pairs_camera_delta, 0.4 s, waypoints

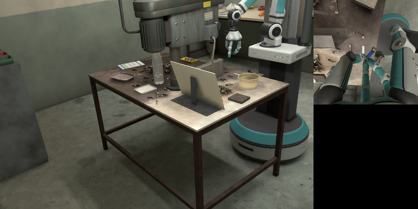R 536 -364 2026, 9 91 40, 97 1 -24, 6, tips 0 -12 146, 89 -29 145, 6 9 146, -6 9 145, -89 -29 145. Base. Camera 728, -9 -90 -42

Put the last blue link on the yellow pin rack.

position x=-68 y=-39 z=+139 rotation rx=+1.5 ry=+11.2 rz=+5.0 grip=-6 thumb thumb_x=+0 thumb_y=+11 thumb_z=-7 index index_x=+0 index_y=+0 index_z=+0 middle middle_x=-5 middle_y=-9 middle_z=-6 ring ring_x=+4 ring_y=-6 ring_z=-4 little little_x=+0 little_y=+0 little_z=+0
